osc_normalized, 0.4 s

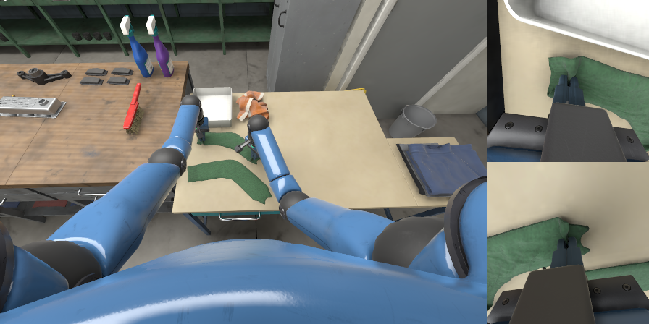R 553 -87 819, 1 0 -100, -78 -62 0, 4. L 672 164 819, 1 -1 -100, 5 -100 1, 4. Base. Camera 96 -4 1595, 48 -3 -88, -6 -100 0

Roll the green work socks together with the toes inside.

[-0.053, 0.005, 0.224, -0.051, -0.124, -0.001, 0.87, -0.062, 0.012, 0.225, -0.043, -0.120, 0.001, 0.88, 0.000, 0.000, 0.000]
